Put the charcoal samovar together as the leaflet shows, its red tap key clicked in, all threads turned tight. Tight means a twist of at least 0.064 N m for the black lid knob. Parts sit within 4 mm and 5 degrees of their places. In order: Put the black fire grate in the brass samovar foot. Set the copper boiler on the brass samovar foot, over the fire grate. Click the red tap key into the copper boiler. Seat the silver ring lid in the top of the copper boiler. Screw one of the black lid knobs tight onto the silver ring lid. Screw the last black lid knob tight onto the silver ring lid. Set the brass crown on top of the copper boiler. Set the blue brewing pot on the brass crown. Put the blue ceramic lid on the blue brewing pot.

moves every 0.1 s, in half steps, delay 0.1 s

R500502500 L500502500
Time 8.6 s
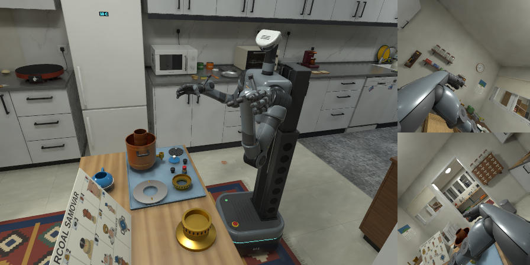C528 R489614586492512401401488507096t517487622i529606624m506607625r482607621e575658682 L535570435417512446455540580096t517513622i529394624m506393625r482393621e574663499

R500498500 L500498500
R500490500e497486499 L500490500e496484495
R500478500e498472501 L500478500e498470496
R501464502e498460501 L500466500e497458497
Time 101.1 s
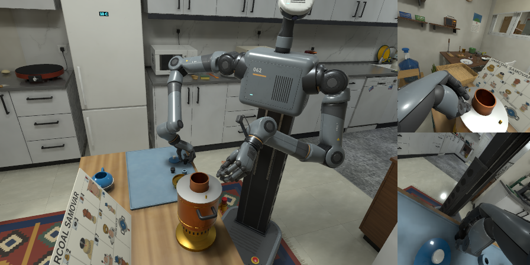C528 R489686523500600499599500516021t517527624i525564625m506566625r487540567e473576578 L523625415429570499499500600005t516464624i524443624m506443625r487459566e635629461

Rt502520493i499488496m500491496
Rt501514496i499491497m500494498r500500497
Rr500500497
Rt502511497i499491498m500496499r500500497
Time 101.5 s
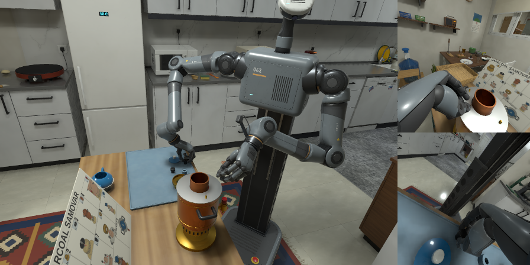C528 R489686523500600499599500516015t516531623i525563625m506562623r487540564e473576578 L523625415429570499499500600005t516464624i524443624m506443625r487459566e635629461

Rt502510498i499492498m500497499r500500497
Rt502508498i499493498r500500497
Rt502506499i500495499m500498500
Rt501504499i500496499m500499500r500501497e487490480
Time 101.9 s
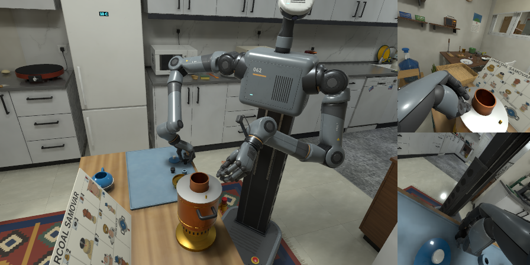C528 R489686523500600499599500516016t516530623i525563625m506562624r487540561e473576578 L523625415429570499499500600005t516464624i524443624m506443625r487459566e635629461

Rt501503499m500501500e479480468
Rt501502499i500497499r500502500e477474462
Rr500501502e479476461
R496502502500498500500r500500502e481480460
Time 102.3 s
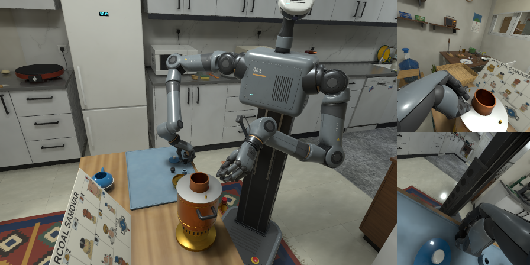C528 R489686523500600500599500516018t517529623i525563625m506563624r487541558e470572574 L523625415429570499499500600005t516464624i524443624m506443625r487459566e635629461

Rt501507499i500495499m500498500e483478466 L500502504
Rt501511498i499493498m500496499r500500499e485480465
Rt501513497i499492498m500495499r500501498e486482463
Re487482464
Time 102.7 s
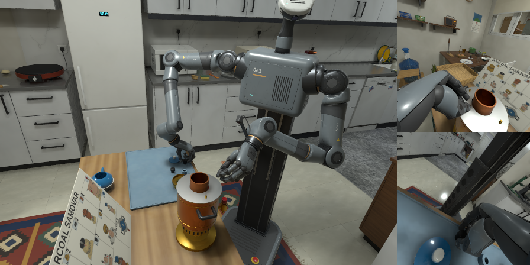C528 R489686523500600500599500517017t517529623i525563625m506563624r487542560e467567568 L523625415429571499499500600005t516464624i524443624m506443625r487459566e635629461

Rt501507498i499494498m500497499r500501498e488484462
Rt501505499i500495499m500499500e488480462
Rt501503500i500496499r500499500e488480464
R497502503t501503500m500500499r500499502e490482461
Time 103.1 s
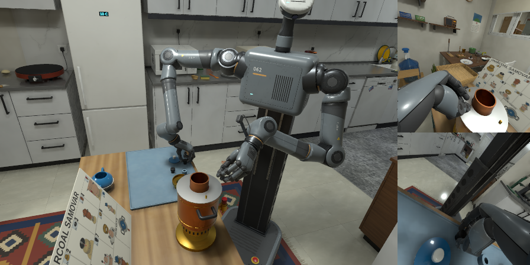C528 R489686523500600500599500516016t517529623i525563625m506562624r486543557e465563561 L523624415429570499499500600005t516464624i524443624m506443625r487459566e636629462

Rr500499503e489480455
Ri500497499m500501500e489480450
R496504502t500503499r500499502e493484459 Le509494496
Rt500502499i500498499r500499502
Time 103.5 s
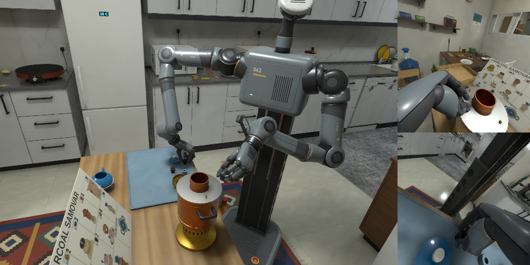C528 R489686523501600499599499516018t517528624i525563625m506563623r487542560e463559553 L523625415429570499499500600005t516464624i524443624m506443625r487459566e636629462

Rr500499503
R500502504
Rt501505499i500497500m500499500
R499502503t501508498i500495499m500497499r500501499
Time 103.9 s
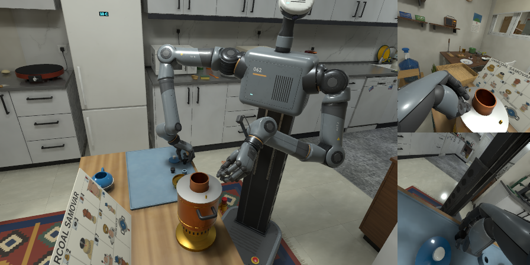C528 R489686523501600500599499516018t516528623i525563625m506563624r487540563e463558552 L523625415429570499499500600005t516464624i524443624m506443625r487459566e636629462

R498480501t502509498r500500497
R498450496500498500500t501507499r500500497
R500428476500494500500t501505499m500499500r500500497
R504418450500488500500t501504499i500496499r500501498
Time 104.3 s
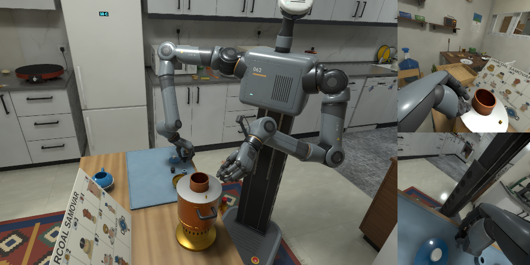C528 R489680523501600500599499517017t517529623i525563625m506562624r487541561e463554555 L522625415429571499499500600005t516464624i524443624m506443625r487459566e636629462

R506418430500486500500t501504499r500501499e502462484
R507424421500484500500t501503500r500500501e497472464
R506430414500484500500i500497499m500500499r500500502e494482452
R508432409500482500500t500502500m500501500r500500503e493484440
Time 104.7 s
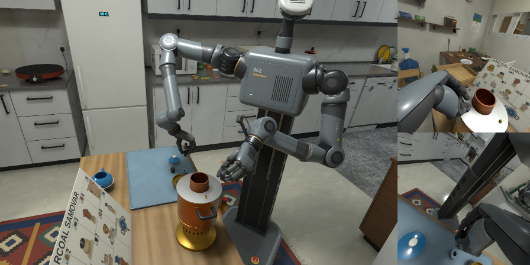C528 R490663509500600499596500527017t517528624i525562625m506562624r487542559e464546555 L523625415429571499499500600005t516464624i524443624m506443625r487459566e635629462

R509434411500482500500r500500503e495484428
R509436411500480500500r500499502
R508438409500480500500r500499502
R509442406500480500500
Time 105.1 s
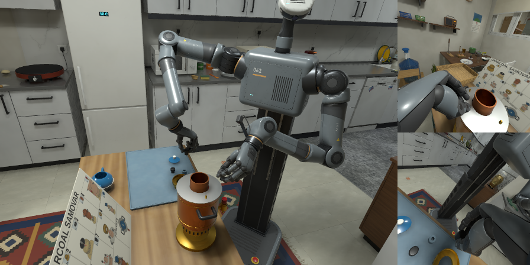C528 R492650492500600499592500538018t516528624i525562625m506563624r487541562e463543544 L523625415429571499499500600005t516464624i524443624m506443625r487459566e635629462

R509444406500480500500i500498499
R509444405500480500500r500500501e515494395
R509446406500480500500t501502499i500498500e523494392
R510448404498480501500e530496393
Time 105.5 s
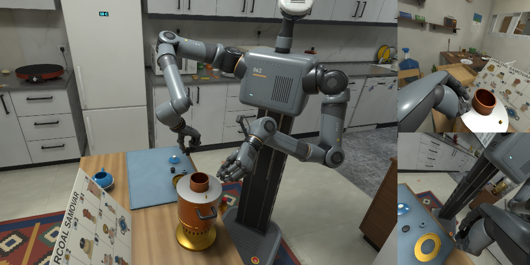C528 R494637471500600500585500552018t516528624i525562625m506563624r487540564e465541528 L523625415429571499499500600005t516464624i524443624m506443625r487459566e635629462

R510450404498482501500e536502393
R511452401500482500500t501503499m500499500e545506393
R510458402500484500500t501505499i500497499r500500499e553514387
R511468406500486500500t501506499i500496499m500498500r500500498e563520390
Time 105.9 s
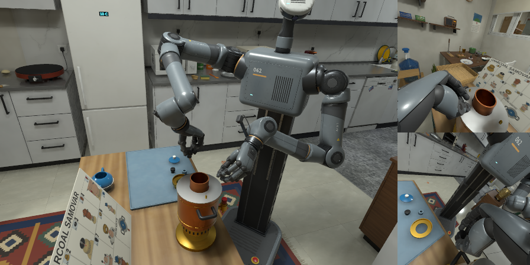C528 R496625449500600500577500564018t517528623i525563625m506563624r487540564e471540510 L523625415429571499499500600005t516464624i524443624m506443625r487459566e635629462

R509482415498488501500t501506499r500500497e566526401
R506498430498490501500r500500497e569532409
R503516457t500504499r500501498
R503530486t500503500i500497499m500500499
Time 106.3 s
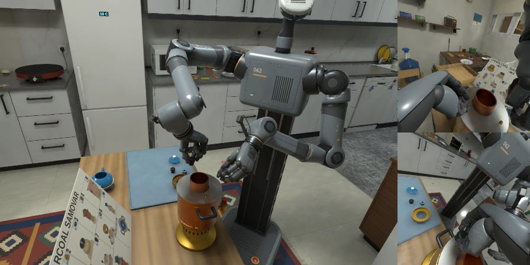C528 R499619427501600500569499572017t517529623i525563625m506563625r487541561e481544493 L523625414429571499499500600005t516464624i524443624m506443625r487459566e635629462

R497526503t500502500 L496502506
Rr500500502
hold
Rm500500501r500499502
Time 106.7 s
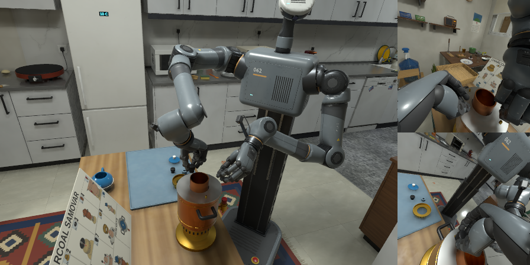C528 R499624424501600500569500573018t517528624i525562625m506563624r487541561e483548490 L522625415429571499499500600005t516464624i524443624m506443625r487459566e635629462

R502500504t501502500r500499502
L501502502
Ri500498500
Rr500500501
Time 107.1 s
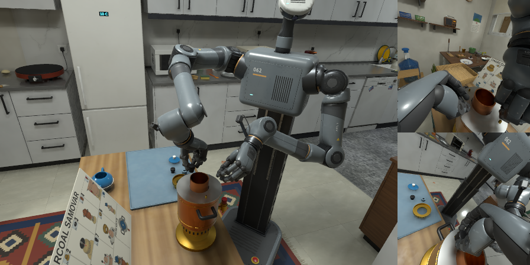C528 R499623424500600500569500572018t517528624i525562625m506563625r487540563e483548490 L522625415429570499499500600005t516464624i524443624m506443625r487459566e635629462

R501502506t500502499
R502504510i500498499 L497504503
R505508511499500498500 L495508502
R506512513498500496500 L491512504
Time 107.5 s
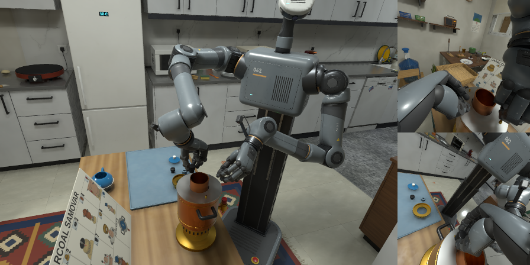C528 R499624424500600500569500572018t517528624i525562625m506563625r487540564e483548490 L522625415429571499499500600005t516464624i524443624m506443625r487459566e635629462

R506516515497500497500 L488516503
R503518512 L487518501
R501518508499500498500t501503500 L488516503
R502514505 L490512502
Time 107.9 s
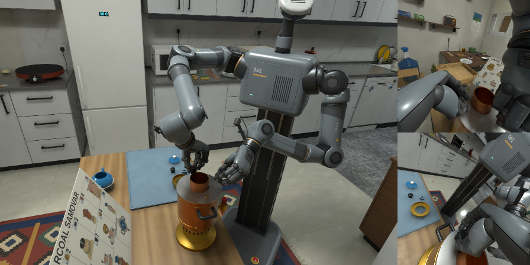C528 R500626426502600498569500572018t517527624i525562625m506563625r487540564e481549491 L521627414429571499499500600005t516464624i524443624m506443625r487459566e634630462

R502512505 L495508502
Rm500499499r500500499
Ri500499500m500499499
L499502503
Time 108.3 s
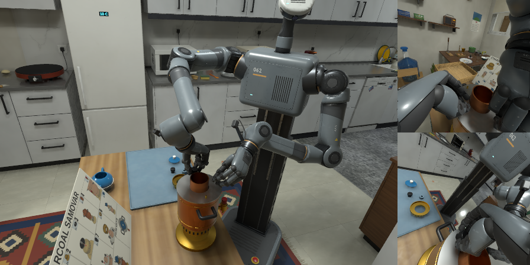C528 R501629426503600498569499572019t517527624i525562625m506564625r487540564e482550491 L519629414429571499499500600005t516464624i524443624m506443625r487459566e634630462

hold
Rr500500501
hold
hold
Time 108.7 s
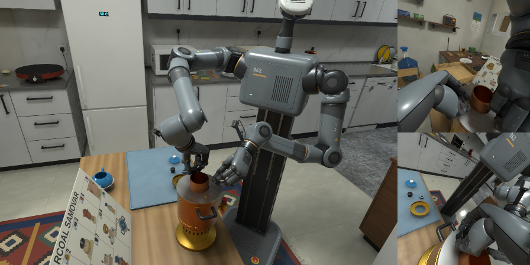C528 R501629426503600498569499572019t517528624i525562625m506564624r487540563e482550491 L519629414429570499499500600005t516464624i524443624m506443625r487459566e634630462

hold
hold
Rt499502500 L499502503
hold
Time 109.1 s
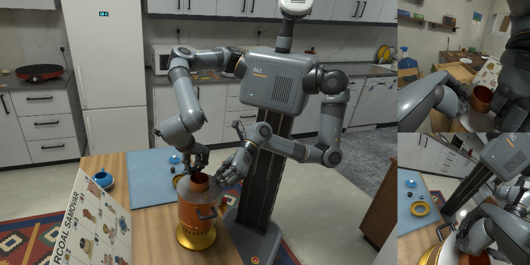C528 R501629426503600498569499572019t517528624i525562625m506564624r487540564e482550491 L519629414429570499499500600005t516464624i524443624m506443625r487459566e634630462

Rt499502499
Rt500502499
hold
R501500506500512500500 L500504504
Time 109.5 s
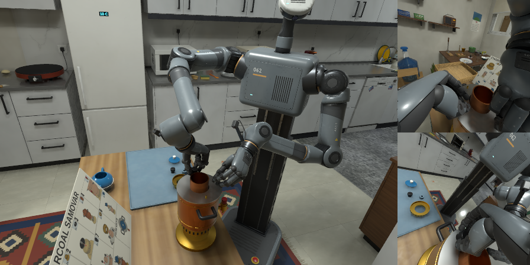C528 R501629426503600498569499572019t516527624i525562625m506564624r487540564e482550491 L519629414429571499499500600005t516464624i524443624m506443625r487459566e634630462

R502502505500530500500e509498492 L500510504
R505502507500542500500t501503500 L497516503
R505502507500544500500 L497522503
R505502507502544499500 L498524505
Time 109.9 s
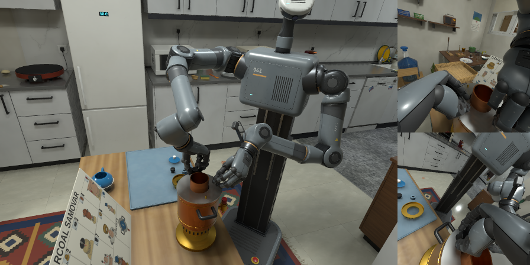C528 R501629426502600499579499562019t516527624i525562625m506564624r487540564e480549493 L519631414429571499499500600005t516464624i524443624m506443625r487459566e634630463

R504504505502544499500t500503499 L500530504
R502504504500532500500t500501500 L500536504
Rt499500500i500501500m500501500e511500484 L500538504m500498502
Rt500499500 L497540503m500497504
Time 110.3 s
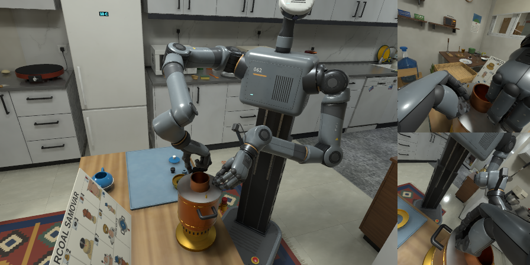C528 R502629427501600499595499532019t517527624i525562625m506564624r487540564e476548499 L519632414428569498499502600004t516464624i524443624m506445622r487459566e635630464

Rt500499500i500502500m500503500 L495538504m500495505
Rt500498500i500503500m500503500
Rt500497500i500503500 Lm500492507
Lm500491507
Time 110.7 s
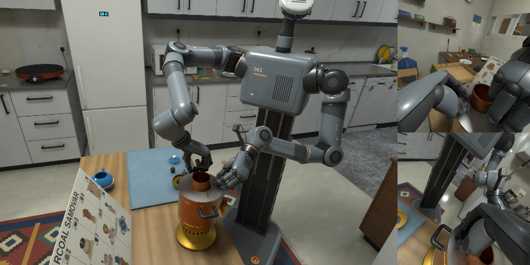C528 R503629427502600499595499531023t517525624i525564625m506566624r487540564e476547499 L520632414428569498499502600003t516464624i524443624m506447621r487459566e635630464

Rt500500499i500503500r500500501 Lm500489508
Rt500502499r500500502 Lm500489508
R493504499 Lm500488508
R492506497 Lm500488508
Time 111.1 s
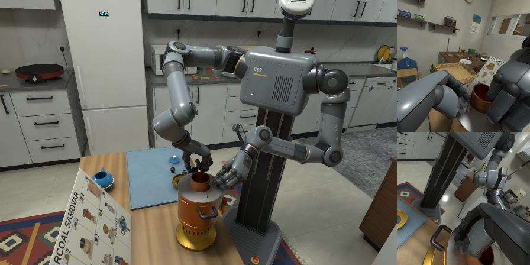C528 R503629427502600499595499531027t517524624i525568625m506567624r487540565e476547499 L520632414428569498499502600003t516464624i524443624m506446622r487459566e635630464

Rt500502500 Lm500487507
R496504500
Rt501502500 Lm500487507
Rt501503500 Lm500486507
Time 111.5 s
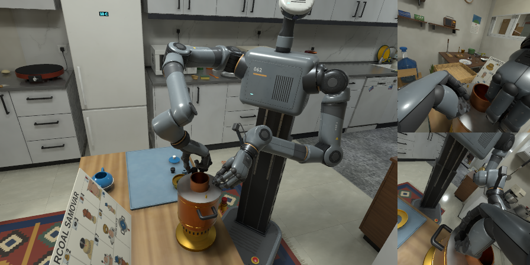C528 R502629427502600499595499531027t516524624i525568625m506567624r487540566e476548498 L519632414427569498499502600004t516464624i524443624m506445624r487459566e635630464

R497504499
R505504496503496501500 Lm500485506
R514504492503490503500
R509504500503490501500 L496542500506500493500
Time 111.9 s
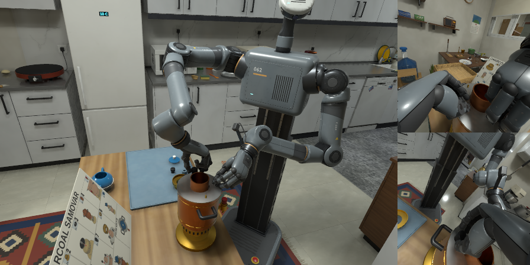C528 R502629427501600500595499532027t517524624i525568625m506567624r487540566e476548498 L519632414427569498499502600004t516464624i524443624m506444624r487459566e635630464

R496504515t499505499 L496542500m500485507
R488506527t499507499
R487506534 Lm500483508
R473504518t501508499e507498495 Lm500482508
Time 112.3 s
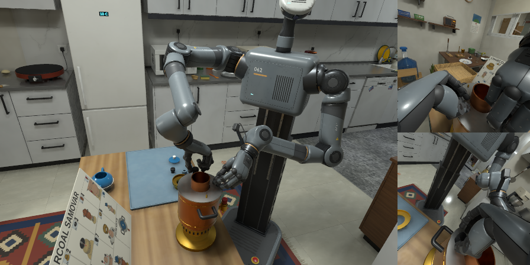C528 R503629428500600501593500536029t516522624i525568625m506567624r487540566e476547499 L520632414428569498499502600004t516464624i524443624m506445623r487459566e635630464

R456504495e518512470 Lm500481508
R467504475t501500500e527516462
R493506468t500497500
R504506463
